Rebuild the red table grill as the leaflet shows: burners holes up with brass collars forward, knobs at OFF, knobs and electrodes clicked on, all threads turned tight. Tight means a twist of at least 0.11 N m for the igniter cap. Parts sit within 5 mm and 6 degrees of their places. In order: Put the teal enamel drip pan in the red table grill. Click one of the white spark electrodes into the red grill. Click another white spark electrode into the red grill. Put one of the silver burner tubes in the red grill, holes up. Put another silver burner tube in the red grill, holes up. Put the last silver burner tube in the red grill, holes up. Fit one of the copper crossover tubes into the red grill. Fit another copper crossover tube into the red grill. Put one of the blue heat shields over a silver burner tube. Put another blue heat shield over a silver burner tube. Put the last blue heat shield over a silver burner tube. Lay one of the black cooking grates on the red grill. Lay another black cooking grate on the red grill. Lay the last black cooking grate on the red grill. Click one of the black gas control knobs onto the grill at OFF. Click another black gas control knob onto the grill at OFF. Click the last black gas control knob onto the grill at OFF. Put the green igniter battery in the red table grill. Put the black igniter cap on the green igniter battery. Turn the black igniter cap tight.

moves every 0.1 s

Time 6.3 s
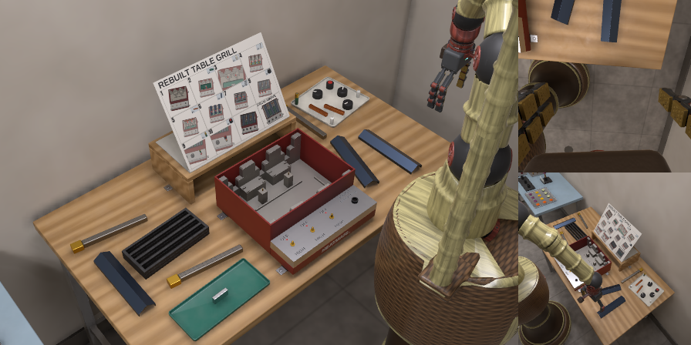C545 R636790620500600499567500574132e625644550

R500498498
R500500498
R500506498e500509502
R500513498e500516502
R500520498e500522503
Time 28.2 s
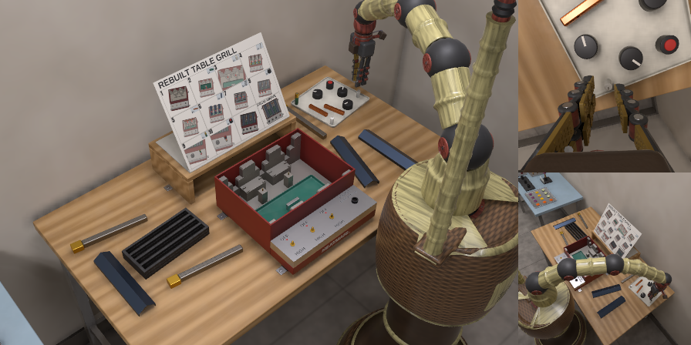C545 R590853731501600499455501589027e607729641

R506504509
R502502502
hold
hold
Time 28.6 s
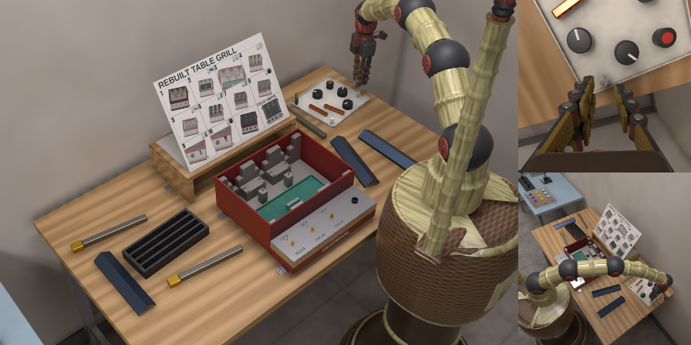C545 R591854732501600500456500590027e608732642

hold
hold
hold
R501498498
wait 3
R501502499
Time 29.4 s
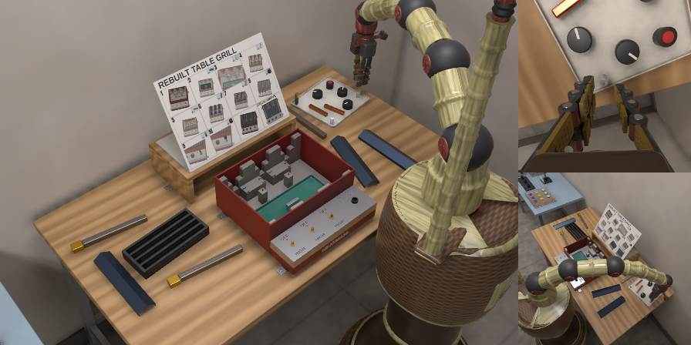C545 R591854732501600500456500590027e608732642

R503508499
R503517498
R502523498
R501523499
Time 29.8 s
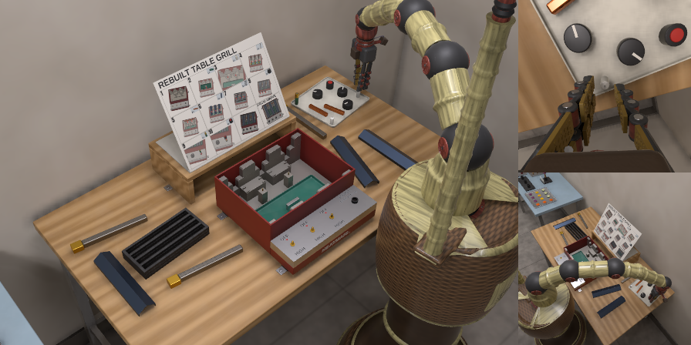C545 R592861732501600500456501590027e608736644

R500518499
R500510499
R500505497
R500501498
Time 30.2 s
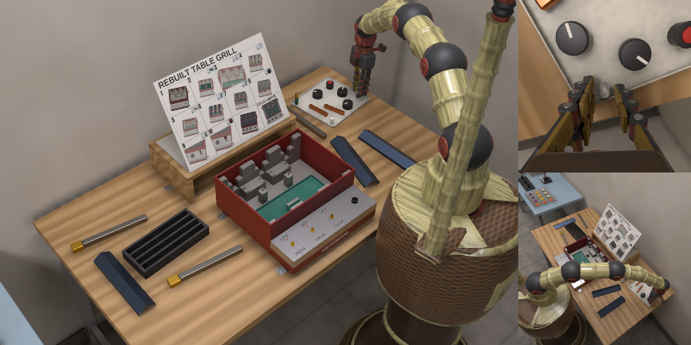C545 R592868732501600500456500590027e608741645

hold
hold
R500497499500500500480
hold
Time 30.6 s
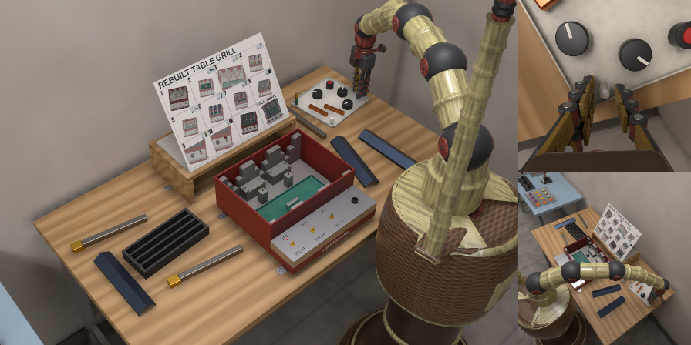C545 R592868732501600500456500590027e608741645

hold
hold
hold
hold
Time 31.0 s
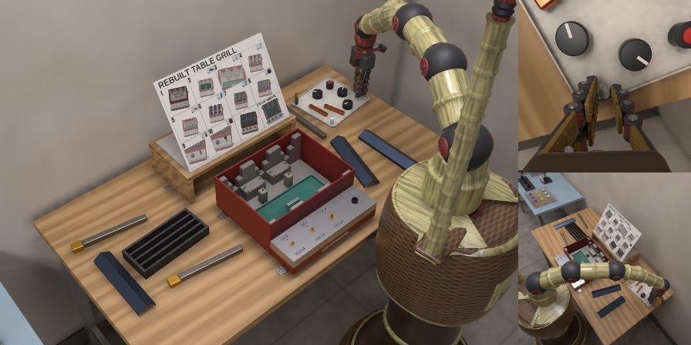C545 R592868732501600500456500590014e608741645

hold
hold
hold
hold
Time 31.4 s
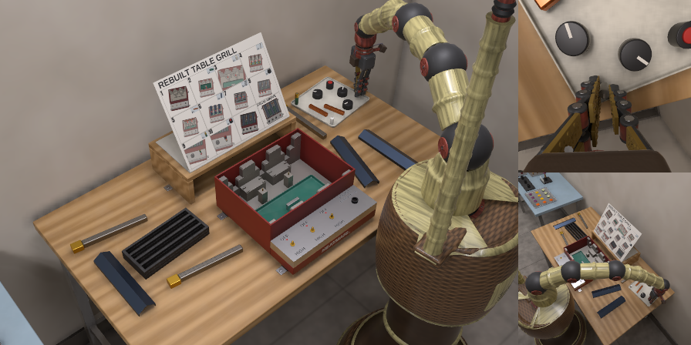C545 R592868732501600500456500590011e608741645

hold
hold
R500491498
R499483496500501500500
R493476486500502500500
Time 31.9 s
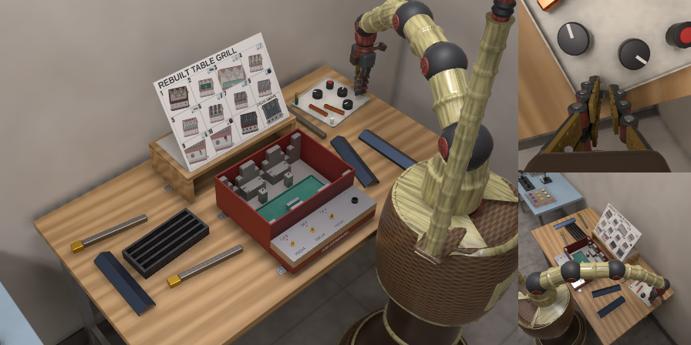C545 R592865732501600500456500590011e608738644

R485474472500504500500
R477472459500506500500
R471471452500507500500
R470472448499508500500
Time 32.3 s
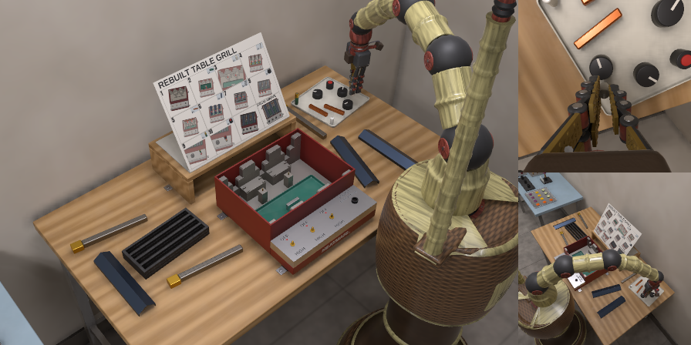C545 R583854717501600502464499593011e603720634

R469473447499508500500
R469475447499509500500
R469476447499510500500
R469477447498510500500
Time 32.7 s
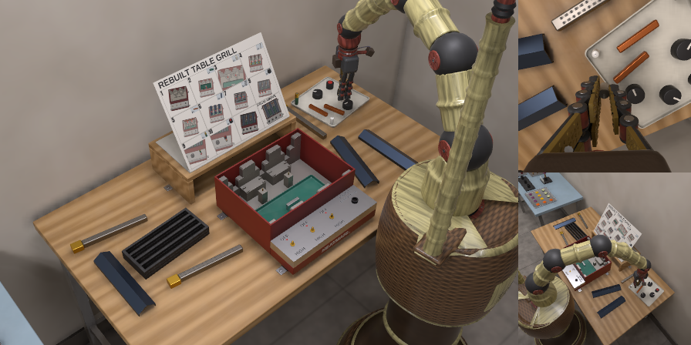C545 R570844695501600502476498597011e597704620

R469478446498510501500
R468480446499511501500
R468480445499511500500
R468481445499511500500
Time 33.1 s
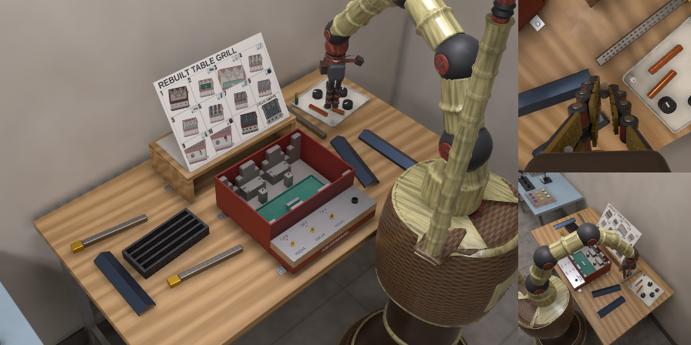C545 R557836672501600502491498600011e592692605

R467483445499511501500
R467486444499511501500
R467488444499511500500
R467490445499511500500
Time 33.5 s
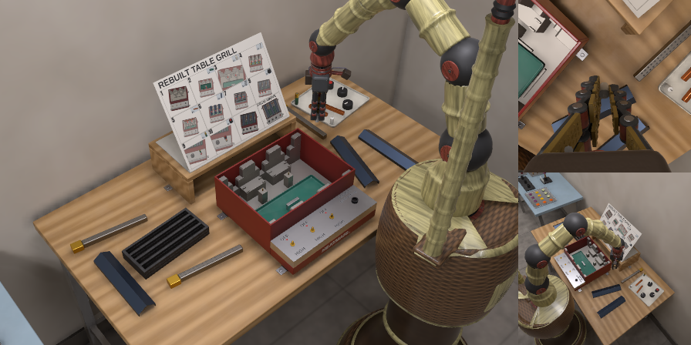C545 R544830649501600502507498600011e588684591

R467492444498510501500
R467498444498510501500
R467504445499509501500
R469515447499509501500
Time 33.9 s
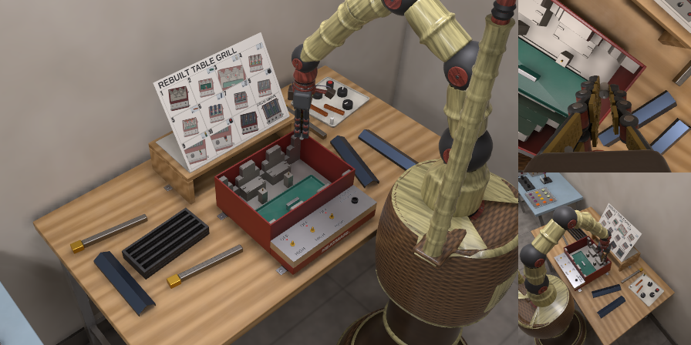C545 R530830626501600502522498598011e582682579

R472524452499508501500
R480531466499506501500
R488534480499505501500
R496527491
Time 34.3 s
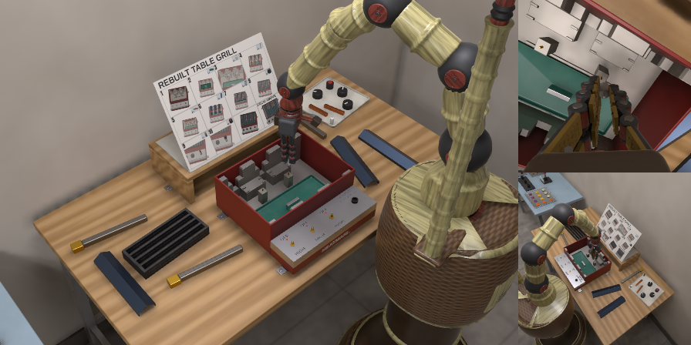C545 R521842611502600502531498595011e572688576

R500517497499502501500
R501507500
R501502500
hold
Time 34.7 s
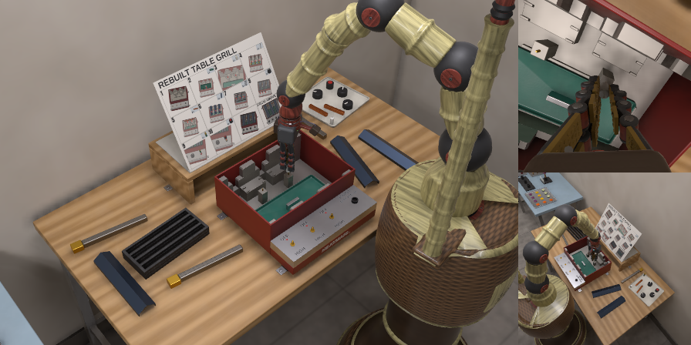C545 R521847610501600501533499594011e570690577

hold
hold
hold
R502498501
R502498502
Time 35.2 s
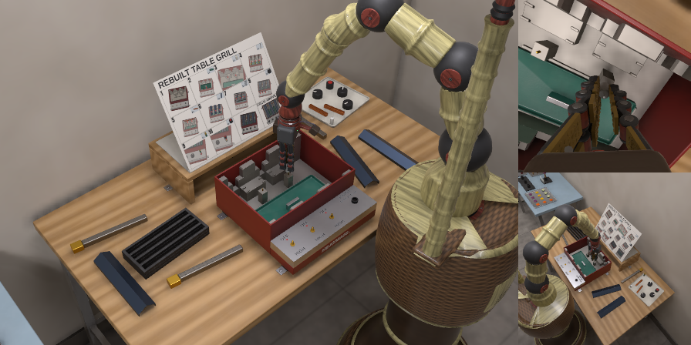C545 R521847610501600501533499594011e570691577

hold
hold
hold
R502500500
R503501500
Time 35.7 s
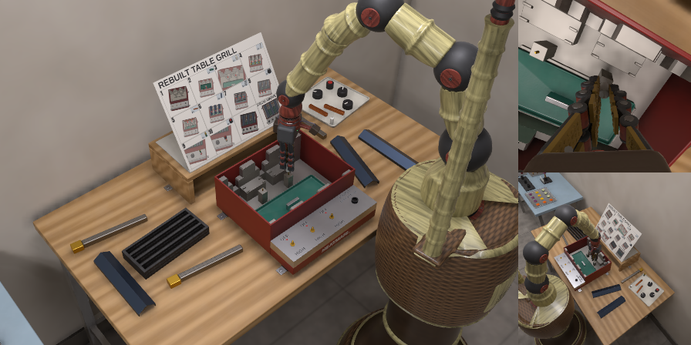C545 R521847610501600501533499594011e570691578

R503504500
R502505500
R502506500
R502504500
